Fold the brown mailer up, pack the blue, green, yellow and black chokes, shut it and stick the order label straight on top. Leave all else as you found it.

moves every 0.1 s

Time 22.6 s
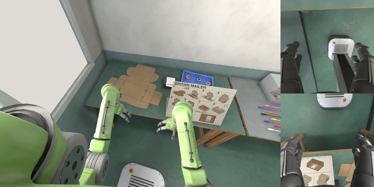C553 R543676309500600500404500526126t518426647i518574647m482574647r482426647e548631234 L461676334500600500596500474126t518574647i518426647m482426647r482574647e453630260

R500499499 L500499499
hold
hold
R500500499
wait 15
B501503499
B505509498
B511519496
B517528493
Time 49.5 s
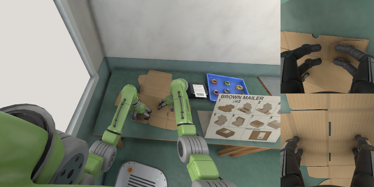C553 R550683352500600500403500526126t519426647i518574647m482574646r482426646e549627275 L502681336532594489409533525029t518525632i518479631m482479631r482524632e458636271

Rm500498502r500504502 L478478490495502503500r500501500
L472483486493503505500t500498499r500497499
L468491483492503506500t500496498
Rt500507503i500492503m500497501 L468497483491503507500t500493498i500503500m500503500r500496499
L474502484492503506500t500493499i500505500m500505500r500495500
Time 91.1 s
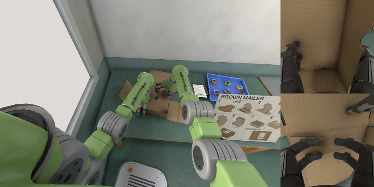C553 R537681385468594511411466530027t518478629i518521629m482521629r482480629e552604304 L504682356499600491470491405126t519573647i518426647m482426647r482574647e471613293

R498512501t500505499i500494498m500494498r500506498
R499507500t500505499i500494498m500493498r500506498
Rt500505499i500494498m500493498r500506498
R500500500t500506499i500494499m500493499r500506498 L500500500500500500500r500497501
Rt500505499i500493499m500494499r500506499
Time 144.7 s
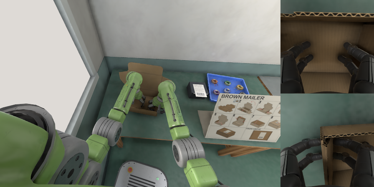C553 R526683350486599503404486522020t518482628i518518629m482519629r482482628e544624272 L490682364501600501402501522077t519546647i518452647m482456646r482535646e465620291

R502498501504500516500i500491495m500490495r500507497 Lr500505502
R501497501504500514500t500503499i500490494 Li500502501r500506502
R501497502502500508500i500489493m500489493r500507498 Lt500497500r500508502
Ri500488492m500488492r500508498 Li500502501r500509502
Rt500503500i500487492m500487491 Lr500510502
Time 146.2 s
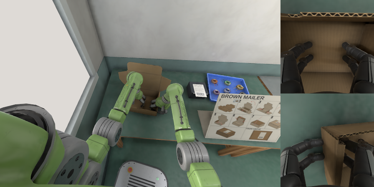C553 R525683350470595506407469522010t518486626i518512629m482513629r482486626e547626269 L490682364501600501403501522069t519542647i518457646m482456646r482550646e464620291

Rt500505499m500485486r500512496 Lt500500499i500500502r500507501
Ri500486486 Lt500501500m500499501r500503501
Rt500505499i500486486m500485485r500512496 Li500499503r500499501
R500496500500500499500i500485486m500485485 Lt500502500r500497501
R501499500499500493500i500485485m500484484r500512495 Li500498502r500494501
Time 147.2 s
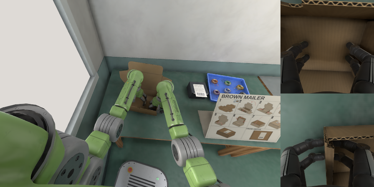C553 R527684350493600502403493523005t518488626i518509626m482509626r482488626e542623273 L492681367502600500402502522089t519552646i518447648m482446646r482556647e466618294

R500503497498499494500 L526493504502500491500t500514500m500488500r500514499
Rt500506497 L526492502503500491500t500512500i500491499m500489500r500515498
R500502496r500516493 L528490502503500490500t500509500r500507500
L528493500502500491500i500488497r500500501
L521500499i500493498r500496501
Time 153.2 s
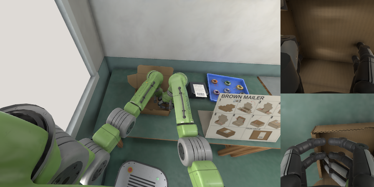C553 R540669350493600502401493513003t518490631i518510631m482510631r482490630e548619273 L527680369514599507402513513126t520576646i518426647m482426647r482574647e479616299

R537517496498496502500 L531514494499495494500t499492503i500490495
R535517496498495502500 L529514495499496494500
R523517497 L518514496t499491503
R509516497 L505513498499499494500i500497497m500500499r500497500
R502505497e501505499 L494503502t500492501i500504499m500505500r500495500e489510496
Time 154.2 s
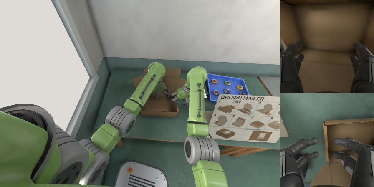C554 R558657347495600505400494507032t518473634i518521631m482521631r482472634e553618271 L528666366515599505401515507123t519569647i518431647m482430647r482570647e478612297

R540466501507501495500t500490504i500519510m500519510r500488507 L464467495500501503500t500504500i500496500m500496500r500504500
R539468503506501495500t500484514i500515514m500514514r500489513 L456480496500501503500i500496500m500496500
R526479503504500496500t500485512i500517511m500517511r500485511 L450488496501501503500t500502500r500502500
Rt500484507i500518506m500518506r500483506 L447490496502501504500
Rt500485502i500519503m500520503r500481503 L446491495502501504500
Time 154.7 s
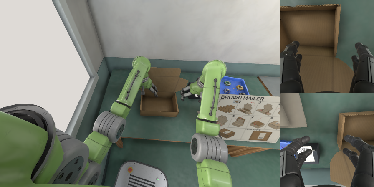C554 R574645349501599514400500508086t518449647i518552646m482551646r482448646e558614272 L503654364510599508401510510126t519574647i518426647m482426647r482574647e468610291

R499500498t500481500i500520501m500520501r500481501e500497499 L446491494501501503500e489502493
Rt500483500i500519500m500519500r500481500 L447492494501501503500
Rt500486500 L448492495502502504500
Rt500491500 L448492495502502504500
Rt500496500 L448491495502501503500e486505492
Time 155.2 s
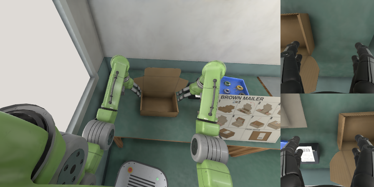C553 R574645349501599513400500508126t518426647i518574646m482574646r482426646e558614271 L475650362506599511401505513126t519574647i518426647m482426647r482574647e459612284

L448491495502501503500e487506493
Rt500501500 L450491495502501504500e488503494
L467494496e493500496
Le498500499
R500500499 L499500499
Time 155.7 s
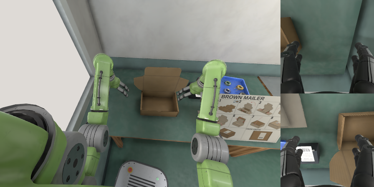C553 R574644349501599514400500508126t518426647i518574646m482574646r482426646e558613272 L459646361503599513401501514126t519574647i518426647m482426647r482574647e454613281

hold
hold
hold
R500499498
R500499496 L499499498
R501499496
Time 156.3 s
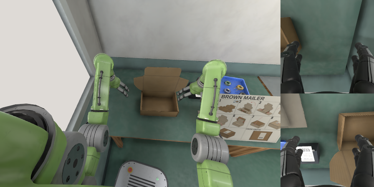C553 R574644349501599513400500508126t518426647i518574646m482574646r482426646e558613271 L459646361503599513401501514126t519574647i518426647m482426647r482574647e454612281

hold
hold
hold
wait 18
R500498499 L500498499
R500493499e500492500 L500493499e500495501
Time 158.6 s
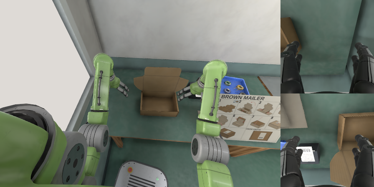C553 R574644348501599513400500508126t518426647i518574646m482574646r482426646e558613271 L459645361503599513401501514126t519574647i518426647m482426647r482574647e454612281

R500485499e500484500 L500486499e500487501
R500479498e500479500 L500479499e500480501
R500475498e500477501 L500474498e500477501
R500472498e500474502 L500471498e500474501
R500474499e500475501 L500474499e500475501
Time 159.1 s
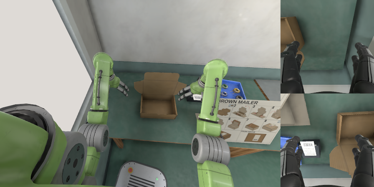C553 R574643348501599514400500508126t518426647i518574646m482574646r482426646e558612271 L459644361503599513401501514126t519574647i518426647m482426647r482574647e454612281

R499476499e500477501 L500477499e500477501
R500478499e500478501 L500478499e500479501
R500478499e500478501 L500478499e500479501
R500478499e500478501 L500478499e500478501
R500477499e500478501 L500477499e500477501
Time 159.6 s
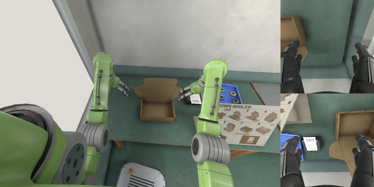C553 R574643348501599514400500508126t518426647i518574646m482574646r482426646e558613271 L459644361503599513401501514126t519574647i518426647m482426647r482574647e454613281

R500477499e500478501 L500477499e500478501
R500478499e500479501 L500478498e500479501
R500478499e500479501 L500478499e500480501
R500481498e500481500 L500481499e500481500
R500487498e500485499 L500487499e499484499
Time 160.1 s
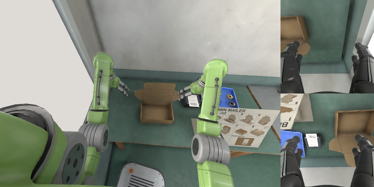C553 R574643348501599514400500508126t518426647i518574646m482574646r482426646e558613271 L459645361503599513401501514126t519574647i518426647m482426647r482574647e454613281

R500494499e500492500 L500494498e499492499
hold
hold
hold
hold
hold
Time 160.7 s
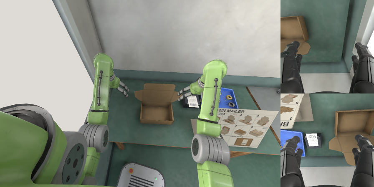C553 R574644348501599514400500508126t518426647i518574646m482574646r482426646e558612270 L459645361503599513401501514126t519574647i518426647m482426647r482574647e454612281

B502496504
B506488512
B511478522
L504499500 B515469531
B520460539
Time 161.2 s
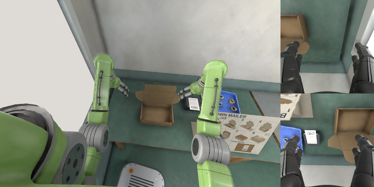C553 R576643349502599514400501508126t518426647i518574646m482574646r482426646e560612271 L460645361503599513401501514126t519574647i518426647m482426647r482574647e457612282

B524453547
R502500499 B528448553
B530444557
B531441560
B532439563
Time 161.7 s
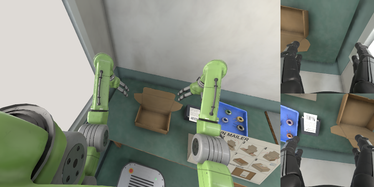C553 R574644349501599514400500508126t518426647i518574646m482574646r482426646e558612271 L459645361503599513401501514126t519574647i518426647m482426647r482574647e454612282

B533439563
B532440561
B530443558
B528447554
B525452548
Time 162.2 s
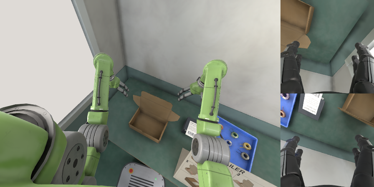C553 R574644348501599513400500508126t518426647i518574646m482574646r482426646e556612271 L458645361502599513401501514126t519574647i518426647m482426647r482574647e453612281

B521459541
B517467533
B512476525
B507485515
hold
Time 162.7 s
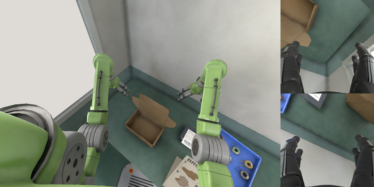C554 R573644348501599513400500508126t518426647i518574646m482574646r482426646e556612270 L458645360502599513401501514126t519574647i518426647m482426647r482574647e452612280

hold
hold
hold
hold
hold
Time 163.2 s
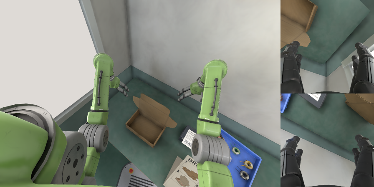C553 R575643348501599514400500508126t518426647i518574646m482574646r482426646e558612271 L459645361503599513401501514126t519574647i518426647m482426647r482574647e455612281

hold
hold
hold
hold
R502501497i500499500m500499500r500501500
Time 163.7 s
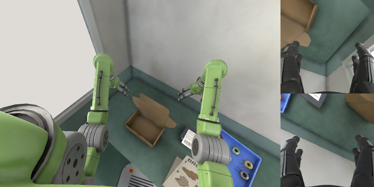C553 R574643348501599514400500508126t518426647i518574646m482574646r482426646e557612270 L459645361503599513401501514126t519574647i518426647m482426647r482574647e454612281

R517509487499503500500t500506500i500493500m500493500r500507500
R533518477499507501500t500511500i500488500m500488500r500512500
R542522471499508501500t500511500i500488500m500488500r500512500
R543523469498508501500t500509500i500488500m500488500r500511500
R542523469498508500500t500506500i500488500m500488500r500512500
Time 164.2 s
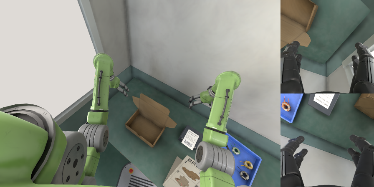C553 R590652337501599511402499518105t518439647i518560647m482560647r482440647e562617263 L459645361503599513401501514126t519574647i518426647m482426647r482574647e454612281

R541523470498508500500t500505500i500488500m500488500r500512500
R541523471498507500500t500505499i500488500m500488500r500512500
R541523471498508500500t500507499i500488500m500488500r500512500
R541523471498508500500t500508500i500488500m500488500r500512500
R542523470498508500500t500509500i500488500m500488500r500512500
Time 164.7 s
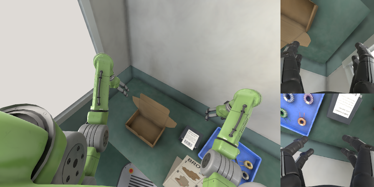C553 R610664324501600508405498531080t518448646i518543647m482543647r482456647e568623257 L459645361503599513401501514126t519574647i518426647m482426647r482574647e454612281

R542522470498508500500t500510500i500495500m500495500r500505500
R541522470498508500500t500510500i500495500m500495500r500505500
R541522471498508500500t500509500r500503500
R541522471498508500500t500503500i500494499m500494499r500506499
R541522471498508499500t500514497i500477494m500477494r500523494
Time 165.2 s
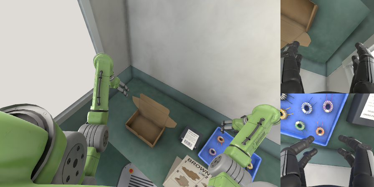C553 R634677307500600504411498545055t518462647i518533647m482533646r482467647e576626255 L459645361503599513401501514126t519574647i518426647m482426647r482574647e454612281

R541523471498508499500t500504500i500500501m500500501r500501500
R541522471498507499500t500510498i500491498m500491498r500509498
R540523471499507500500t500497501i500512502m500511502r500489502
R536527474499507500500i500508501m500508501
R530532479499506499500r500491502
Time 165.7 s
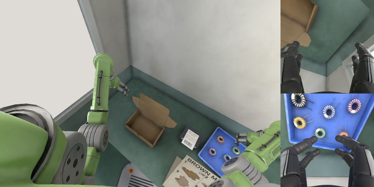C553 R656691292499600501418498557045t518468646i518529646m482529646r482471646e589626253 L459645361503599513401501514126t519574647i518426647m482426647r482574647e454612281

R518537488499504499500
R506538495
R500525499e502506502
Re498505501
hold
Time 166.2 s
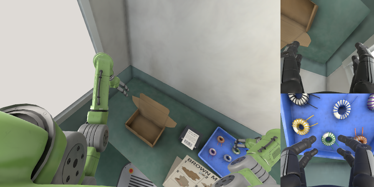C553 R661705288499600500420499560050t518467646i518533647m482533647r482467647e594626254 L458644361503599513401501514126t519574647i518426647m482426647r482574647e453612281

hold
hold
hold
R499499501
hold
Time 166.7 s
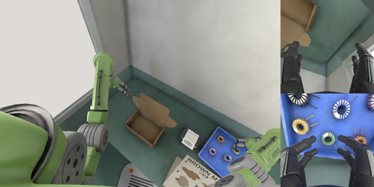C553 R661705289500600500420500560050t518467646i518533647m482533647r482467647e593626254 L459644361503599513401501514126t519574647i518426647m482426647r482574647e454612281

hold
hold
R499509500e504493503
R499519501
R499523501
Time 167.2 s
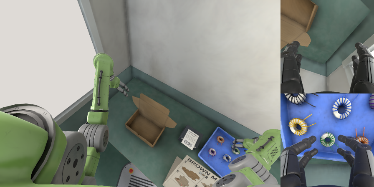C553 R661708289499600500420500560050t518467646i518533647m482533647r482467647e595625255 L459645361503599513401501514126t519574647i518426647m482426647r482574647e454612281

R500521500t500502500i500497500m500497500r500503500
R500515500500500499500t500503500i500494499m500494499r500506499
R499509499t500513497i500481495m500481495r500519495
R498504499t500501500i500499500m500499500r500502500
Rt500499501r500496501
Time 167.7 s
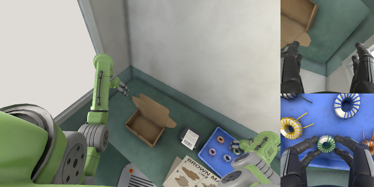C553 R661717289500600500420500560037t518472646i518525645m482525645r482476645e598624256 L459645361503599513401501514126t519574647i518426647m482426647r482574647e454612281

Ri500506502m500506502r500493502
Rt500501501i500499501m500500501r500501501
Rt500505500i500495500m500496500r500504500
Rt500505500m500495500r500505500
Rt500506500i500494500m500495500r500506500
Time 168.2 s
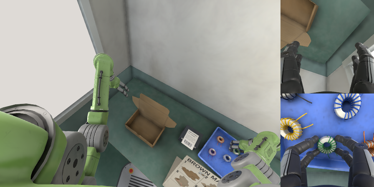C553 R661718289500600500420500560036t518474647i518525647m482527647r482474647e597625256 L459645361503599513401501514126t519574647i518426647m482426647r482574647e453612281

Rt500506500i500495500m500495500r500505500
Rt500501500i500498500m500499500r500502500
Rt500514495i500479492m500480493r500520493
Rt500527488i500462481m500462482r500537481
R499497500t500535481i500452470m500452471r500547470
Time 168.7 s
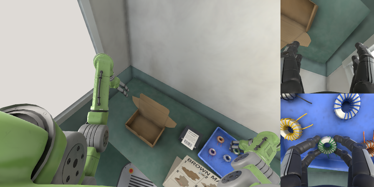C553 R661718289500600500420500560029t519477646i518522646m482523646r482478646e598625256 L459645361503599513401501514126t519574647i518426647m482426647r482574647e454612281

R499491499t500532484i500456474m500457475r500544474
R499483499t499525489i500464482m500465483r500536482
R498472499t499522490i500465483m500466484r500534483
R499464500t498524489i500463481m500464482r500536482
R499474499t499528487i500459477m500460478r500540478
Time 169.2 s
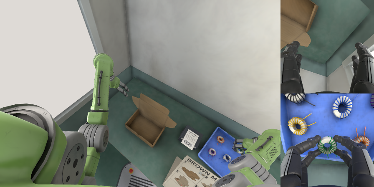C553 R661707289500600500420500560028t520478646i518522646m482523646r482478646e594625255 L459645361503599513401501514126t519574647i518426647m482426647r482574647e454612281

Rt499531484i500455473m500456474r500544474
Rt499532483i500454471m500454472r500545472
R500499500
R499496500
R497480500
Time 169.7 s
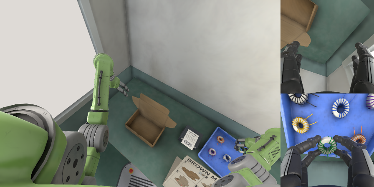C553 R661705289500600500420500560027t520479645i518522646m482523646r482478646e593625254 L459645361503599513401501514126t519574647i518426647m482426647r482574647e453612281

R493464501
R479461505
R464468509
R454476512e467509494
R450481514501500500500e466510494
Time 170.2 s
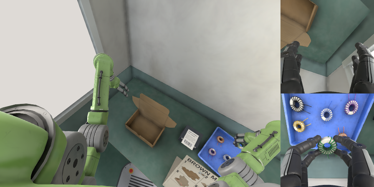C553 R648688293501600500420501560027t520479645i518522646m482523646r482478646e582627252 L459645361503599513401501514126t519574647i518426647m482426647r482574647e454612281

R448484515
R447484515
R447485514
R448484514
R448484514501500501500
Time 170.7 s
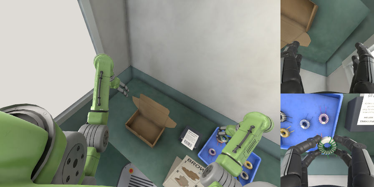C553 R622681301502600501420501560027t520479645i518522646m482523646r482478646e565629247 L459646361503599513401501514126t519574647i518426647m482426647r482574647e454613281

R447484514
R447485515
R448484515500500500500
R448484514t498531484i501454471m501455472r501545472
R448484514501500501500i501454471m501455472r501545472
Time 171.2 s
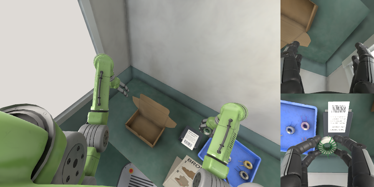C553 R595672309503600502420501560027t520479645i518522646m482523646r482478646e555626242 L459646361503599513401501514126t519574647i518426647m482426647r482574647e454613281

R448485514i501454471m501455472r501545472
R447484514501500501500i501454471m501455472r501545472e492494499
R447484511i501454471m501455472r501545472
R447484507i501454471m501455472r501545472
R447485499501500500500i501454471m501455472r501545472
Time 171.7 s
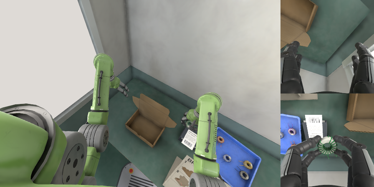C553 R568664316503600503420501560027t519479645i518522646m482523646r482478646e550621241 L459646361503599513401501514126t519574647i518426647m482426647r482574647e454612281

R448489491i501454471m501455472r501545472
R449500489i501454471m502455472r502545472
R450512493i502454471m502455472r502545472
R452520505i502454471m502455472r502545472
R454523517i502454471m502455472r502545472
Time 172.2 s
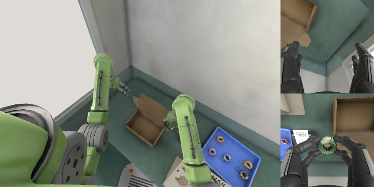C553 R542666314504600504420501560027t519479645i518522646m482523646r482478646e548620237 L459646361503599513401501514126t519574647i518426647m482426647r482574647e454612282

R456525524501500500500i502454471m502455472r502545472
R457527525i502454471m502455474r502545473
R457530524i502455471m502457476r502545474
R457534523498499502500t499534482m500458478
R457538524
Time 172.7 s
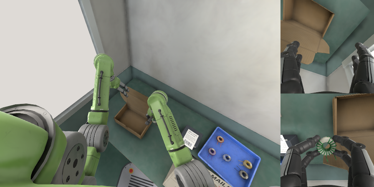C553 R519677328506600507420501560027t520478646i518520646m482521643r482477644e541623253 L459646362503599513401501514126t519574647i518426647m482426647r482574647e454613283

R459532528i500456472m500457476
R465531524t498532483m500456474r500546473
R474537517
R486542509
R496544504
